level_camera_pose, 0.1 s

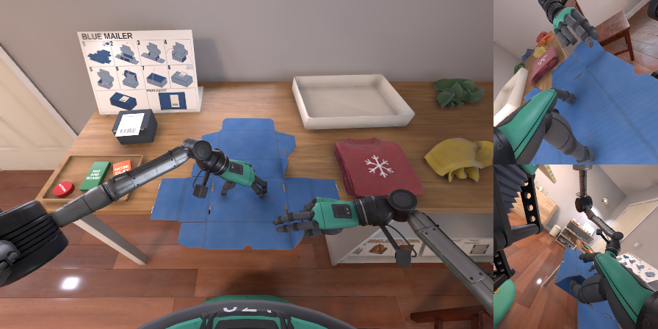R 144 536 200, -46 89 1, -89 -46 3, 62, tips 18 48 121, 23 122 116, 4 127 121, -10 40 66, -21 39 60. L -10 571 333, 3 100 2, -100 3 1, 96, tips 15 12 122, 24 -106 124, 6 -107 125, -10 -40 66, -21 -39 60. Base. Head 0 49. Camera 586, 0 79 62, 100 0 0
R536634300454589501411454503062t500500500i500500500m500500500r500500500l500500500 L497643333503600502400503501096t500500500i500500500m500500500r500500500l500500500 B500500500 E500500

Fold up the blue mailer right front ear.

R531632300457590501410457503059t498503498m500499500 L497646333499600501400499501096t501495501i499500500m498497501 E500499
